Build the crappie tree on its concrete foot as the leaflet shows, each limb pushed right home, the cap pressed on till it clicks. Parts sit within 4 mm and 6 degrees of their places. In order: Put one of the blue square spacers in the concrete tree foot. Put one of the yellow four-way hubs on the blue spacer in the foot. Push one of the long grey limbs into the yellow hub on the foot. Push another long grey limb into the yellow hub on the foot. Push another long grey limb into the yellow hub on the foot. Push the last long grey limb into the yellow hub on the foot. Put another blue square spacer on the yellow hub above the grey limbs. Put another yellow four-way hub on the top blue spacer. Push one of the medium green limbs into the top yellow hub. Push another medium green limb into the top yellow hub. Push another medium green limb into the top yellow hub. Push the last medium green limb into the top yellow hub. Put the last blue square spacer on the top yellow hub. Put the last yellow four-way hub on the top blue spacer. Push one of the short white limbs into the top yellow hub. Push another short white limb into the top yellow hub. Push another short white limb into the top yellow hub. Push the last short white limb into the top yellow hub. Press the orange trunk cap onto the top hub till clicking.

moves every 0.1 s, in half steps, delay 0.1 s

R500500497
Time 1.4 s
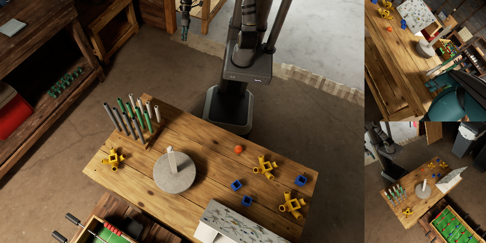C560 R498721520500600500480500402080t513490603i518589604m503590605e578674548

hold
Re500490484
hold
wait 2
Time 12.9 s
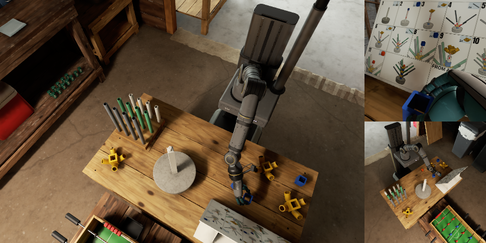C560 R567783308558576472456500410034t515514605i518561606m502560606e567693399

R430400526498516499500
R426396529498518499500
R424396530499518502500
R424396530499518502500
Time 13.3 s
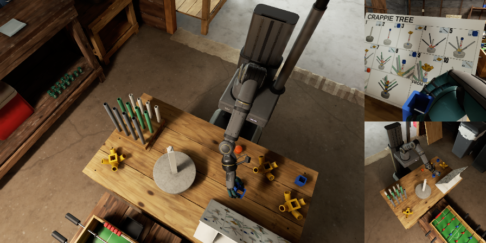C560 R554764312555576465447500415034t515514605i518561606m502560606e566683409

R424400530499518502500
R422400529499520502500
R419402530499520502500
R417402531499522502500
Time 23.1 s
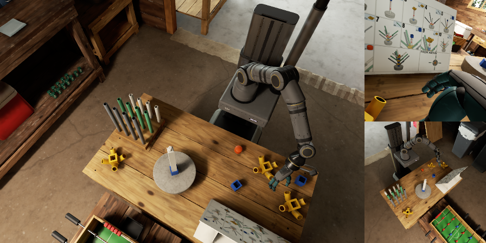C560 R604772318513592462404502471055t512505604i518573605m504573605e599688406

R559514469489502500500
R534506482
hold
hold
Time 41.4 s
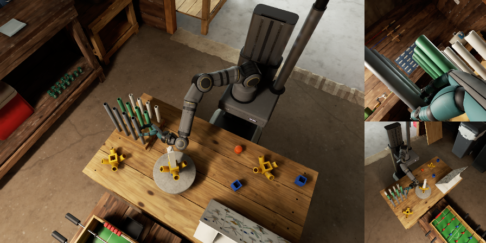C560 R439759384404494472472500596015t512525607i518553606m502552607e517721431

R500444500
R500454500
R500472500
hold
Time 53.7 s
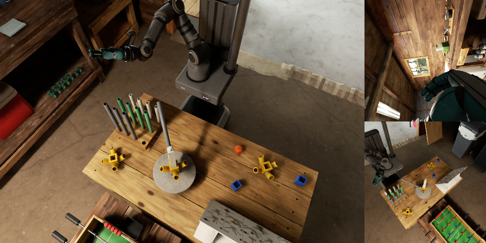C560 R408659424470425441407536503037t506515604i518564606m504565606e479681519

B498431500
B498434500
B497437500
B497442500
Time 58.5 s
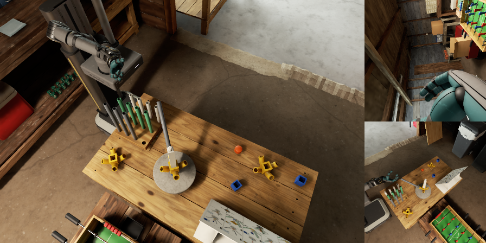C560 R437659400557425466491536407037t506515604i518564606m504565606e347681477

B500494511
B500496504
B500492500
B500480500
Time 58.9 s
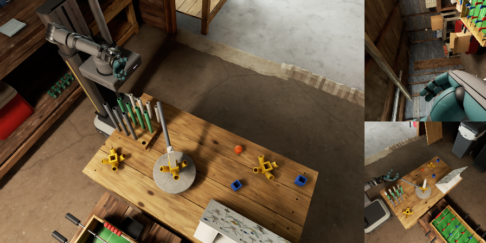C560 R441659401559425469496536407037t506515604i518564606m504565606e347681474

B499466500
B499454500
B499446499
B498440499
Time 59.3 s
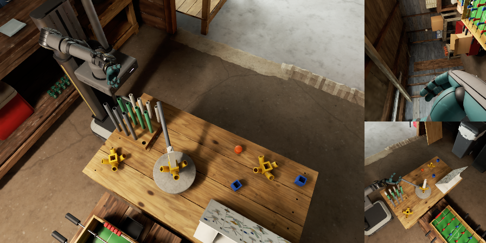C560 R434659390559425469495536407037t506515604i518564606m504565606e340681463

B498438500
B499440500
B499446500
B499454500
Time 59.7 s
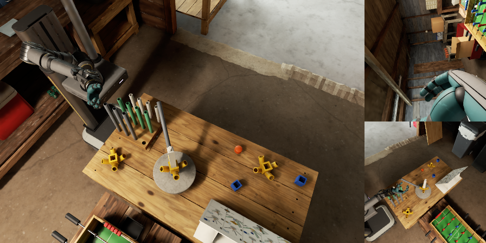C560 R420659367558425468495536407037t506515604i518564606m504565606e326681441

B499465500
B499478500
B499491500
hold
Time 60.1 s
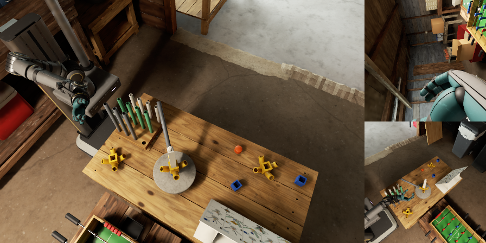C560 R411659353558425468495536407037t506515604i518564606m504565606e318681427

hold
hold
R501502498
R507514505492498503500
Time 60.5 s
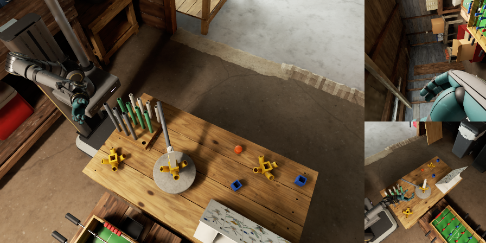C560 R411659354559425469495536407037t506515604i518564606m504565606e317681427

R513530510483494506500
R518546514472492510500
R521558517467490512500
R524566521465488518500
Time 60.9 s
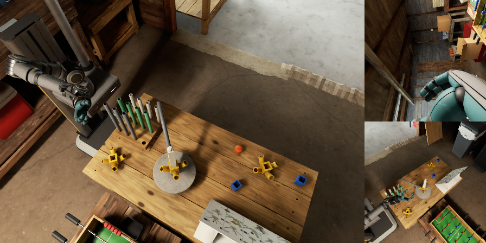C560 R413662355561425475496529404037t506515604i518564606m504565606e317683424

R524568521464484520500
R523568518463484522500
R521570517465484522500
R520570515466484525500
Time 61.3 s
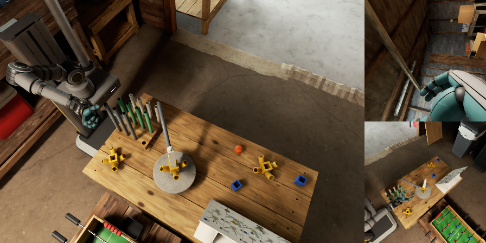C560 R417675360571430499503505400037t506515604i518564606m504565606e317688418

R520568515468482526500
R516566513469482528500e503512486
R514564512470482531500e506506491
R511564511472482532500e506500496
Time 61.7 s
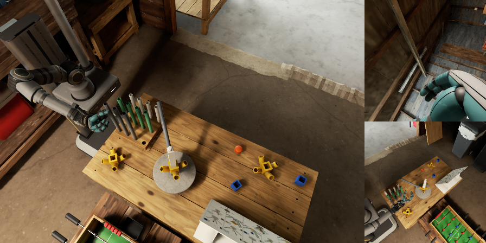C560 R421688363580443519514486402037t506515604i518564606m504565606e317693414

R510562508476482533500
R510562508477482534500
R508562507479482535500
R506562507479480535500
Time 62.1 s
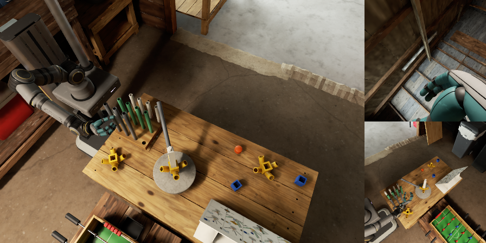C560 R423699365586462534527476407037t506515604i518564606m504565606e318693413

R504562506480480537500
R501562507482480538500
R500564506484480539500
R501566509487478538500
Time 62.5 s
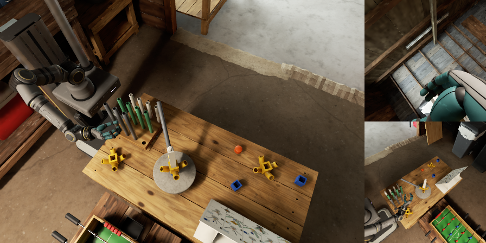C560 R424712367586489549545473415037t506515604i518564606m504565606e321691413

R500568511487478538500
R498572514489476537500
R498574516489476537500
R496580520490474535500e524510484
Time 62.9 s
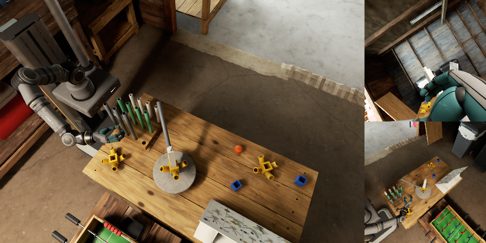C560 R424724369580510559560478423037t506515604i518564606m504565606e325690412

R496584524493472534500e522518479
R497592529493468532500e518528473
R497596533494468530500e518534471
R501590539496470524500e520532473
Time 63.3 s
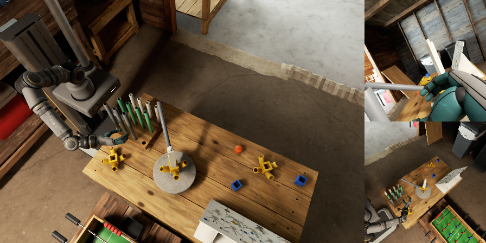C560 R422741374562531572577490437037t506515604i518564606m504565606e329693408

R504578543497476518500
R512556544498484510500
R519538544
R523524544
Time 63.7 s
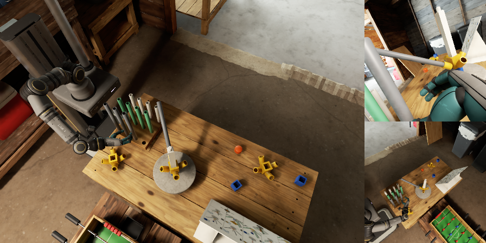C560 R422756382546538580587499450037t506515604i518564606m504565606e333698404

R522518541
R515512528
hold
hold
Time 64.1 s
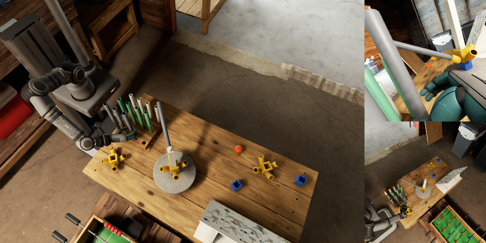C560 R426760389545539581587500451037t506515604i518564606m504565606e333698404

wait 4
R500498500
hold
hold
hold
Rt501508500i500495500m500494500
Rt502515500i501493501m499492502
Rt502515500i501490500m500491501
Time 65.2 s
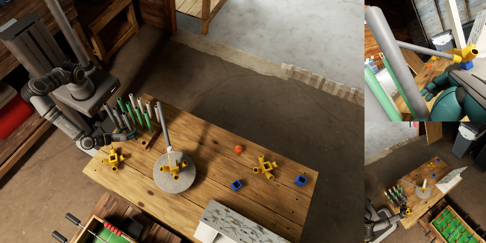C560 R426760390545539580587500451035t507516604i518563606m504564606e333698404

Rt502514499i500489498m500489499
Rt501509499i499487497m501487497
Rt503516497i499486497m500487496
Rt505523494i499487497m500486495
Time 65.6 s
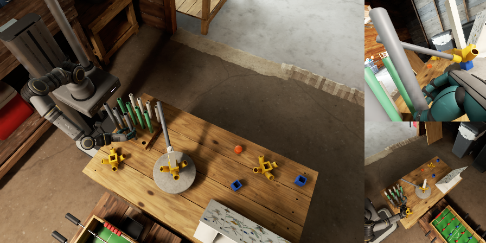C560 R426760390545539580587500451016t508525605i518554606m503555607e333698404

Ri499486495m501485493
Rt505525493i499485494m501485492
hold
hold
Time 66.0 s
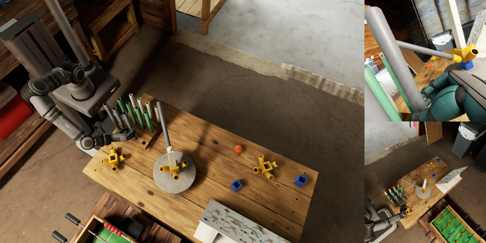C560 R426760390545539580587500451015t509523607i519551605m503551606e333698404

R502482501
R502464501
R500446500
R500442500
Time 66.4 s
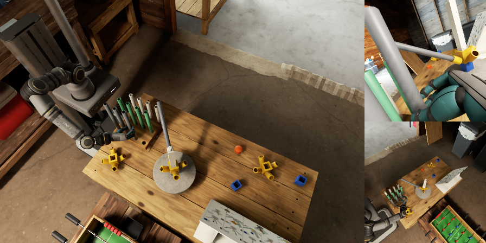C560 R426758390545539580587500451014t510522607i519549605m502549605e333697405

R500446500
R502454501
R500472500
hold
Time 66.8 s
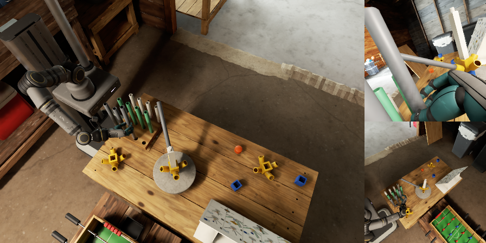C560 R426749390545539580587500451014t510522607i519549605m502549605e333691409

hold
hold
R500490494505508498500
R498480488510516496500
